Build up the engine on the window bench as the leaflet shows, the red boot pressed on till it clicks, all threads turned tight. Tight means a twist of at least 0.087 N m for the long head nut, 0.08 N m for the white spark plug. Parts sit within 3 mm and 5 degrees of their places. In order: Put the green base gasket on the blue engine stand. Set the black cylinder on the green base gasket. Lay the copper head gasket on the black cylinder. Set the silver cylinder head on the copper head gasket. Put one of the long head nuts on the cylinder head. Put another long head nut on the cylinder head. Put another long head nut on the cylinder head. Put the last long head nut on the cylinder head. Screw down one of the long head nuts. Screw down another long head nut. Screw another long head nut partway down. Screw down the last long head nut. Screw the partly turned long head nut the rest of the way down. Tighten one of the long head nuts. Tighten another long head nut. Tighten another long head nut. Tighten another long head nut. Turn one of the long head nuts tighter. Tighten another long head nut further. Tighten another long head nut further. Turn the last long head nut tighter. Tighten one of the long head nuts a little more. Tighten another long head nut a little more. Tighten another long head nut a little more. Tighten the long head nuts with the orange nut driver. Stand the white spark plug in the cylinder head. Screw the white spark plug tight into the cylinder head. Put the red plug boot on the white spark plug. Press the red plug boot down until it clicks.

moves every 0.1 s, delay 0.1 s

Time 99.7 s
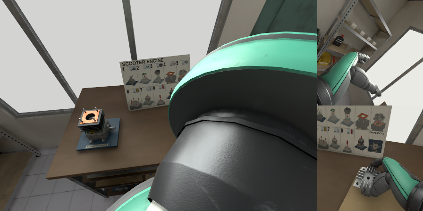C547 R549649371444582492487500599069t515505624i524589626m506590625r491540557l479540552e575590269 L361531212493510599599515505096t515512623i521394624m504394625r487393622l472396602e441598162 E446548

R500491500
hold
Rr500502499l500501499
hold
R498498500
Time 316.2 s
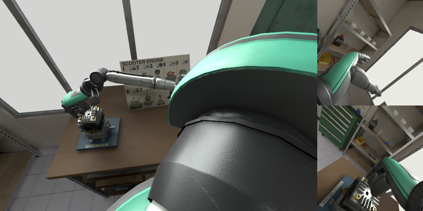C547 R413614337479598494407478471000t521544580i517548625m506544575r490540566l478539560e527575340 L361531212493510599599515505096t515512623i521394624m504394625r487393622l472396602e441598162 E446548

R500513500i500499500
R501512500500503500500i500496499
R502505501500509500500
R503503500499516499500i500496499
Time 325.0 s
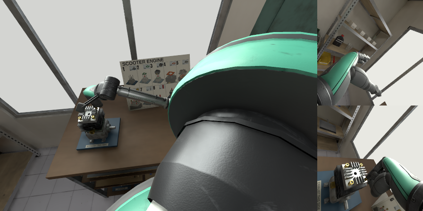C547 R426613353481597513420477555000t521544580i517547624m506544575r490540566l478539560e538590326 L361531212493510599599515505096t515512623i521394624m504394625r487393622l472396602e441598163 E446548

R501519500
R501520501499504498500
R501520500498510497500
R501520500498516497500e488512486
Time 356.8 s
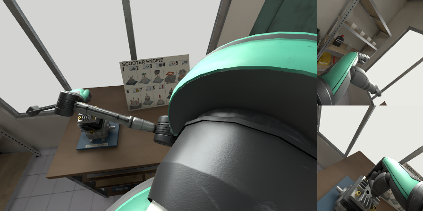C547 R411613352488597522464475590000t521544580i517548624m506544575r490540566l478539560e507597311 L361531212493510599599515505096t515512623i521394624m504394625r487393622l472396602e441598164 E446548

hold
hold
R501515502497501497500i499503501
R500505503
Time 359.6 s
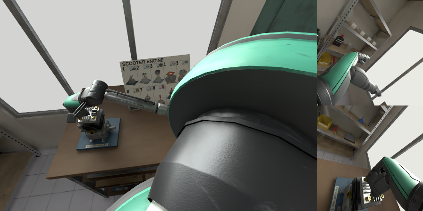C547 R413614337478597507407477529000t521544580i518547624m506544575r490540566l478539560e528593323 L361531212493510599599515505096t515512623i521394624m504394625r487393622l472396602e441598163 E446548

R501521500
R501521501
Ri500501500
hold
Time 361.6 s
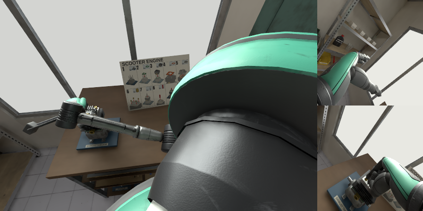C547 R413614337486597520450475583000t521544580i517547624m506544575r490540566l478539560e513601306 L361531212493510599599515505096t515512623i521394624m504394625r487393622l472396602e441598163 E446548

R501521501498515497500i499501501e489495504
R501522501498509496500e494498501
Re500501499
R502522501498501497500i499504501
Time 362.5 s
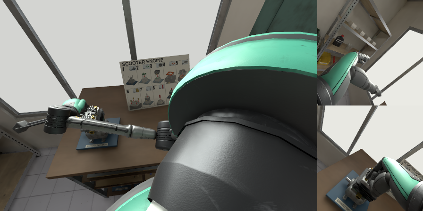C547 R413614337490597522465476590000t521544580i517547624m506544575r490540566l478539560e508599308 L361531212493510599599515505096t515512623i521394624m504394625r487393622l472396602e441598163 E446548

R501501504
R502495503i499505502
R502491502i499506502
R501489501
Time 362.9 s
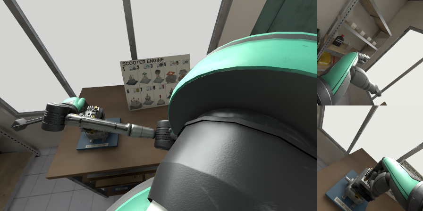C547 R414612337492597521464478591000t521544580i517548625m506544575r490540566l478539560e508598307 L361531212493510599599514505096t515512623i521394624m504394625r487393622l472396602e442598162 E446548

R500493500i500499500
Ri500497499
hold
hold
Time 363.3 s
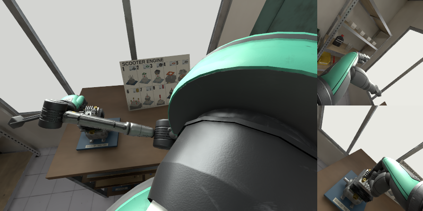C547 R414610337492597521465478591000t521544580i517549625m506544575r490540566l478539560e507598308 L361531212493510599599515505096t515512623i521394624m504394625r487393622l472396602e441598162 E446548

R501500501500480500500
R501499501500460500500e541497528
R502498502500452500500
R502498502500451501500
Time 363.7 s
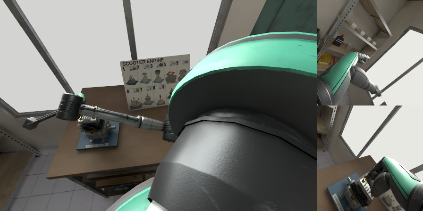C547 R414610337486598516434479572000t521544580i517548625m506544575r490540566l478539560e515597313 L361531212493510599599514505096t515512623i521394624m504394625r487393622l472396602e442598163 E446548

R501499502500451501500
R500499501500451501500
R499498502500451501500
R499498503500455501500e496475524
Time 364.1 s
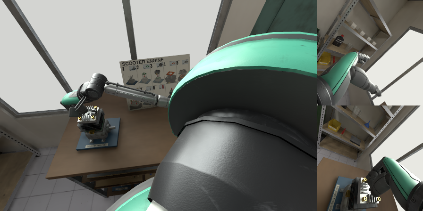C547 R414611337480598503403480509000t521544580i517548625m506544575r490540566l478539560e529588329 L361531212493510599599515505096t515512623i521394624m504394625r487393622l472396602e441598162 E446548

R500502503499472502500
R500507501499489501500
R500508500
R500508499
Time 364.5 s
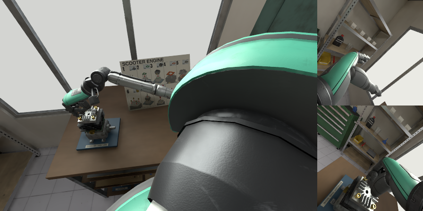C547 R414612337479598495405479476000t521544580i517548625m506544575r490540566l478539560e528582334 L361531212493510599599515505096t515512623i521394624m504394625r487393622l472396602e441598162 E446548

R500510500
R500512500i500499500
R501517500
R501521501500501499500i500501500
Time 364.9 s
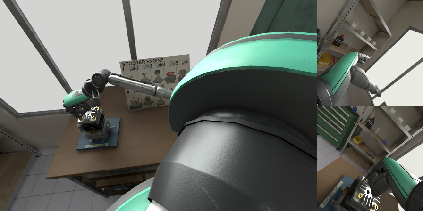C547 R413614338477597495406477476000t521544580i517546624m506544575r490540566l478539560e527583334 L361531212493510599599515505096t515512623i521394624m504394625r487393622l472396602e441598163 E446548

R501521500499505498500i500502501
R502521500499511497500
R502521500499516497500i500501501
R502521500499518497500i499503501
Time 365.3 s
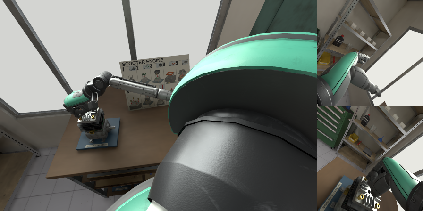C547 R413614338476597497404475487000t521544580i518546624m506544575r490540566l478539560e528584334 L361531212493510599599515505096t515512623i521394624m504394625r487393622l472396602e441598163 E446548

R502521500499517497500i499504501
R502521500499514496500
R501521501499508496500
R501521501i499504501
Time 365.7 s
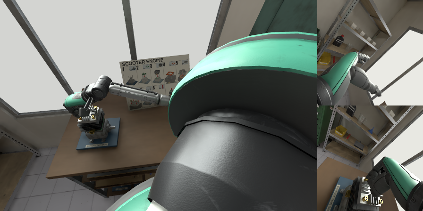C547 R413614338475597502403475509000t521544580i517547624m506544575r490540566l478539560e530587330 L361531212493510599599515505096t515512623i521394624m504394625r487393622l472396602e441598163 E446548

Ri499506502
hold
R502521501499502497500i499507502
R501522500499507496500i499505502
R501522500499513496500i499505502
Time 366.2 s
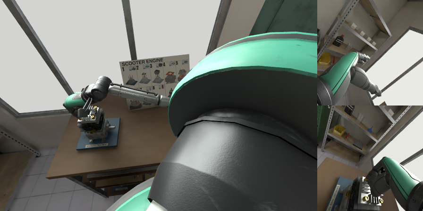C547 R413614338475597502404475510000t521544580i517548624m506544575r490540566l478539560e530588330 L361531212493510599599515505096t515512623i521394624m504394625r487393622l472396602e440598163 E446548

R501522500499516496500i500501501
R501523501499516496500
R501522501498516496500
R501522501498516497500
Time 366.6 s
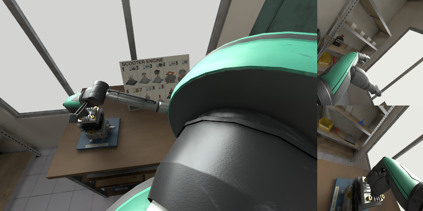C547 R413614338476597507408475530000t521544580i517548625m506544575r490540566l478539560e529592325 L361531212493510599599515505096t515512623i521394624m504394625r487393622l472396602e440598163 E446548

R501522501499511497500
Ri499501500
R501522501
hold
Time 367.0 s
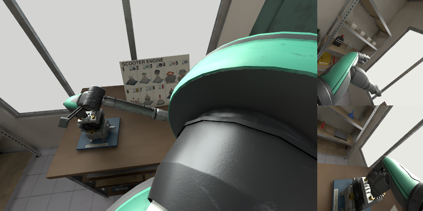C547 R413614338477597511413475543000t521544580i517548625m506544575r490540566l478539560e527595320 L361531212493510599599515505096t515512623i521394624m504394625r487393622l472396602e441598163 E446548

R501522501498501496500i500499500
R501522501498507496500
R501522500498512496500
R502522500498511496500i500501500
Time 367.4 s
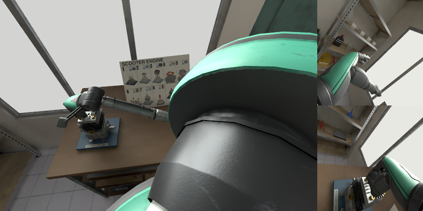C547 R413614338478597511415475547000t521544580i517548625m506544575r490540566l478539560e526596319 L361531212493510599599515505096t515512623i521394624m504394625r487393622l472396602e441598163 E446548

R502522501498508496500
R501521502499507496500
R501515501499506497500
R501515500499506497500i499501500
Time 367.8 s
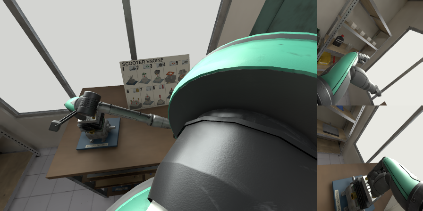C547 R413615337480597513422476557000t521544580i518546624m506544575r490540566l478539560e524598315 L361531212493510599599515505096t515512623i521394624m504394625r487393622l472396602e441598163 E446548

R501515500499507497500
R501516500498510498500
R501516500498513498500
R501516500499510497500
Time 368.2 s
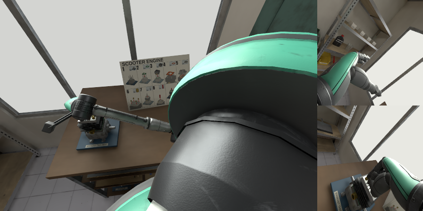C547 R413615337482597515428476565000t521544580i517546624m506544575r490540566l478539560e521599312 L361531212493510599599515505096t515512623i521394624m504394625r487393622l472396602e441598163 E446548

R501516500499504497500
Ri499502501
R502516500
R502515500
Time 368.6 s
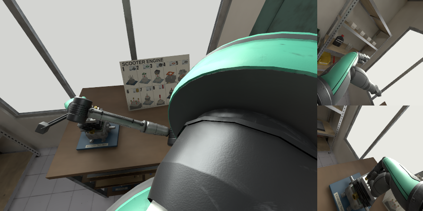C547 R413615337483597517434476571000t521544580i517546624m506544575r490540566l478539560e519600310 L361531212493510599599515505096t515512623i521394624m504394625r487393622l472396602e441598163 E446548

R501509501i499503501
R500501502
R500495503e497497505
R500489503
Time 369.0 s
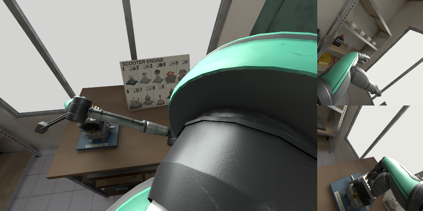C547 R414615337485598516433478571000t521544580i517549625m506544575r490540566l478539560e519600310 L361531212493510599599515505096t515512623i521394624m504394625r487393622l472396602e441598163 E446548

R500485503
R500481503
R500480502i499501500
hold
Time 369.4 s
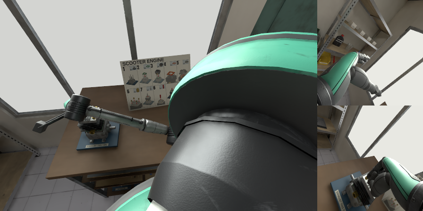C547 R415614336487598514433481571000t521544580i517549625m506544575r490540566l478539560e519599310 L361531212493510599599514505096t515512623i521394624m504394625r487393622l472396602e442598162 E446548

hold
Ri500499500
R501494499499500500500i500499500
R500503498498500498500
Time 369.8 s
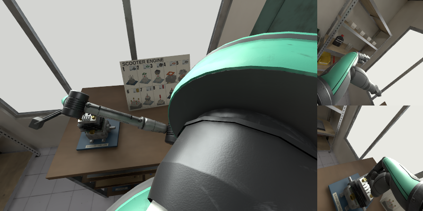C547 R414610337485598516433478571000t521544580i517549625m506544575r490540566l478539560e517599311 L361531212493510599599515505096t515512623i521394624m504394625r487393622l472396602e441598162 E446548

R499504497501500497500
R499503497507500499500
R500501497512500501500
R501501497514500502500
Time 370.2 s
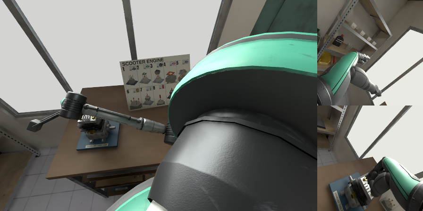C547 R414611336488597519433478571000t521544580i517548625m506544575r490540566l478539560e517599311 L361531212493510599599514505096t515512623i521394624m504394625r487393622l472396602e442598162 E446548

R502501497514500502500
R501501498513500502500
R500501498510500501500
hold
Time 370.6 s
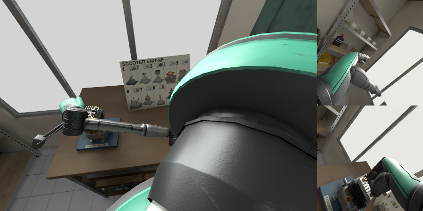C547 R414611336484591538434462564000t521544580i517548625m506544575r490540566l478539560e520600310 L361531212493510599599515505096t515512623i521394624m504394625r487393622l472396602e441598162 E446548

hold
R500500500500500500500
hold
hold
R502493501498503500500
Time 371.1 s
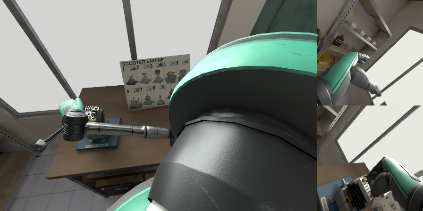C547 R414611335484589542434459563000t521544580i517548625m506544575r490540566l478539560e520600310 L361531212493510599599515505096t515512623i521394624m504394625r487393622l472396602e441598162 E446548

R504486502496506501500
R506480502494508501500
R507477502493510501500
R507477502493510501500
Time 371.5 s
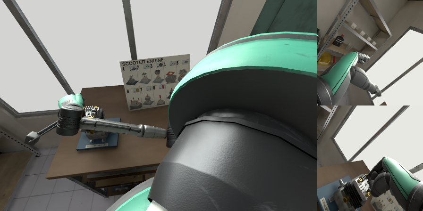C547 R416605336487592537440463571000t521544580i517548625m506544575r490540566l478539560e518600309 L361531212493510599599515505096t515512623i521394624m504394625r487393622l472396602e441598162 E446548

R507479502493509501500e486497500
R506484502495507501500
R503489502497505500500
R502495501498502500500
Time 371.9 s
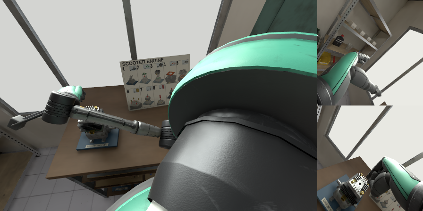C547 R419597336489595531450468581000t521544580i517548625m506544575r490540566l478539560e512599308 L361531212493510599599515505096t515512623i521394624m504394625r487393622l472396602e441598162 E446548

hold
R500499500
hold
hold
hold
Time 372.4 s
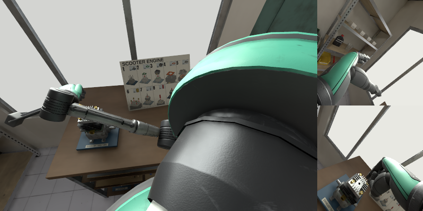C547 R419596337490595529451469582000t521544580i517548625m506544575r490540566l478539560e511599308 L361531212493510599599515505096t515512623i521394624m504394625r487393622l472396602e441598162 E446548

Rt500500502i500503501
Rt499498518i499517504m500501511r500499505l500499501
Rt497481538i500537504m498514534r500501525l501498514
Rt495458541i502544501m498537547r498528550l499510538
Rt495447525i504540496m498557538r498555550l494542546
Rt497462508i504525495m500545518r497564529l493562529
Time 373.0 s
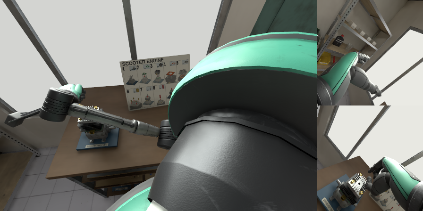C547 R419596337490595529451469582024t518529616i517581629m504555608r490541593l478536576e511599308 L361531212493510599599515505096t515512623i521394624m504394625r487393622l472396602e441598162 E446548

Rt499479498m500527502r500539507l496555506
Rm500512499r500520498l499527495
Rl501509496
Rr500505499l500505498
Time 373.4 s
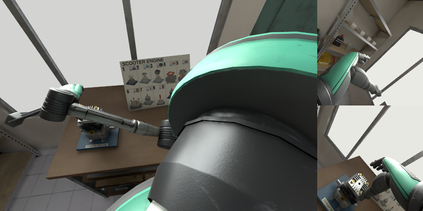C547 R419596337490595529451469582096t515489623i521603625m504602625r487602623l472600605e511599308 L361531212493510599599515505096t515512623i521394624m504394625r487393622l472396602e441598162 E446548

Rl500503499
Rm500501500
Rl500501500
hold
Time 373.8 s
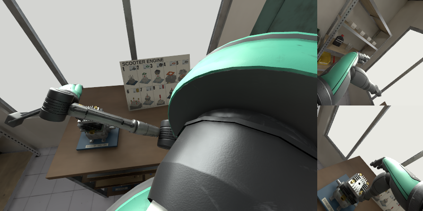C547 R419596337490595529451469582096t515488623i521603625m504606625r487606622l472604603e511599308 L361531212493510599599515505096t515512623i521394624m504394625r487393622l472396602e441598162 E446548

Rt500503501i500501500m500499500r500499500l500499500
R507501503500502501500t500511501i500495500m500493500r500494500l500495503
R518503508501506502500t500516501i500489500m500488500r500488500l500492504
R530505515502509503500i500488500m500487500r500488500
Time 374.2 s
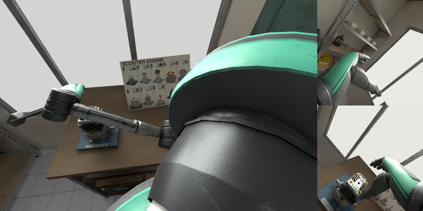C547 R421596338489595530453469583091t515495624i521600626m504602625r487603622l472601604e512599308 L361531212493510599599515505096t515512623i521394624m504394625r487393622l472396602e442598162 E446548

R540507519502511505500t500511500i500489500m500488500r500488500l500493503
R547508522502513506500t500512500i500488500m500488500r500488500l500493503
R549508524502514506500t500507500i500489500m500488500r500488500l500489503e542502498
R550508524502515506500t500506500i501496500m500495500r500495500l501491502e542500497
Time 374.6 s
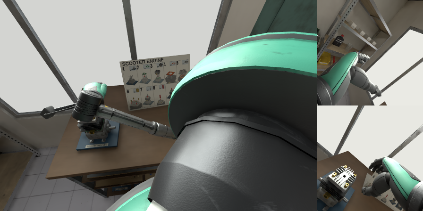C547 R438599346488593534471464588060t515510624i520584625m504586625r488587622l472592608e526602307 L361531212493510599599515505096t515512623i521394624m504394625r487393622l472396602e441598162 E446548

R550508523502515506500t500503500i501497500m500495500r500495500e542498494
R550509522502515505500m500501500l500496500e541497491
R551508521502515505500t500506500i500495500m500498500e540495488
R552508520502515505500t499500500i500499500e538493485
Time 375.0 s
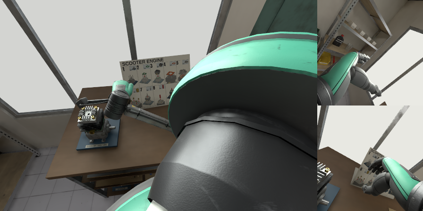C547 R460603356487591539494460591051t515514624i521580625m504582625r488580622l473583610e544601304 L361531212493510599599515505096t515512623i521394624m504394625r487393622l472396602e441598162 E446548

R552509518502515504500t500504500i500497500m500497500e536492483
R552510516501515503500t500498500i500502500m500498500e532492482
R553509514501515503500i500501500m500499500e529492480
R553509513501515503500e527491478
